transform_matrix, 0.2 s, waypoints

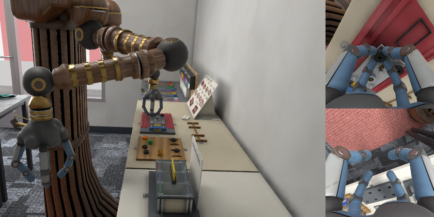R 48 -720 199, 0 0 -100, 94 34 0, 60, tips 0 -40 179, 40 0 179, 0 40 179, -40 0 179. L 366 357 55, 0 0 -100, 6 100 0, 27, tips 0 23 180, 23 0 180, 0 -24 179, -24 0 179. Base. Camera 349 -1459 644, 5 96 -29, 100 -3 5
right matrix: -0.344 0.939 0.001 0.048 0.939 0.344 0.001 -0.720 0.000 0.002 -1.000 0.199; gripper: 0.060; thumb: 0.000 -0.040 0.179; index: 0.040 0.000 0.179; middle: 0.000 0.040 0.179; ring: -0.040 0.000 0.179
left matrix: -0.998 0.057 -0.002 0.366 0.057 0.998 -0.002 0.357 0.002 -0.002 -1.000 0.055; gripper: 0.027; thumb: 0.000 0.023 0.180; index: 0.023 0.000 0.180; middle: 0.000 -0.024 0.179; ring: -0.024 0.000 0.179
base: 0.000 0.000 0.000

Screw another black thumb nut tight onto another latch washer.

right matrix: -0.343 0.939 0.002 0.048 0.939 0.343 0.001 -0.720 0.001 0.002 -1.000 0.199; thumb: 0.000 -0.039 0.179
left matrix: -0.919 0.395 -0.004 0.366 0.395 0.919 -0.005 0.357 0.002 -0.006 -1.000 0.055; gripper: 0.012; thumb: 0.000 0.016 0.176; index: 0.014 0.000 0.175; middle: 0.000 -0.016 0.175; ring: -0.016 0.000 0.175
